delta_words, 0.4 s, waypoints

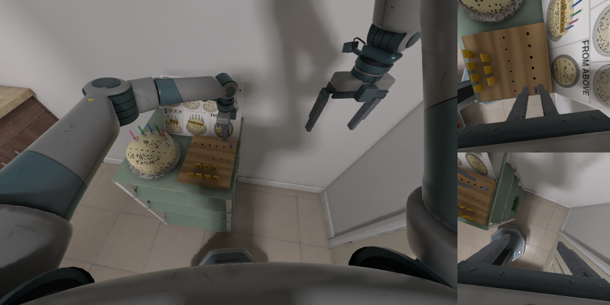R 322 379 380, 0 100 -1, 100 0 6, 128. L -15 597 530, -1 100 -1, 16 1 99, 28. Base. Camera 712, 0 81 59, 100 0 0

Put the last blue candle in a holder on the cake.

R right 0 tipaway 0 L right 28 down 22 near 1 tipaway 0 B500500500
